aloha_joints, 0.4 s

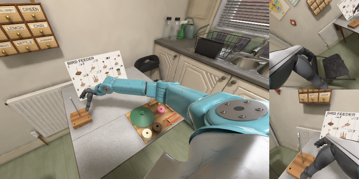R joints 61 37 -62 76 57 -35 59, 654 -162 885, 12 61 -78, 98 -18 1, 96, tips 15 -12 123, 21 106 124, 4 106 125. L joints -7 68 63 127 85 -106 17, 328 463 1136, 0 0 -100, -100 0 0, 96, tips 15 12 123, 21 -106 124, 4 -106 125. Torso joints 303. Base. Head -45 41. Camera 130 -60 1368, 54 -54 -65, -70 -71 0
[-0.114, 1.184, 1.103, 2.208, 1.479, -1.854, 0.298, 1.00, 0.015, 0.012, 0.123, 0.021, -0.106, 0.124, 0.004, -0.106, 0.125, 1.060, 0.645, -1.090, 1.320, 0.987, -0.607, 1.027, 1.00, 0.015, -0.012, 0.123, 0.021, 0.106, 0.124, 0.004, 0.106, 0.125, 0.303, 0.000, 0.000, 0.000, -0.782, 0.707]

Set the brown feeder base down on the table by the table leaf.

[-0.116, 1.182, 1.101, 2.209, 1.476, -1.852, 0.297, 1.00, 0.015, 0.012, 0.123, 0.021, -0.106, 0.124, 0.004, -0.106, 0.125, 1.014, 0.587, -1.133, 1.142, 1.134, -0.428, 0.886, 1.00, 0.015, -0.012, 0.123, 0.021, 0.106, 0.124, 0.004, 0.106, 0.125, 0.304, 0.000, 0.000, 0.000, -0.780, 0.708]
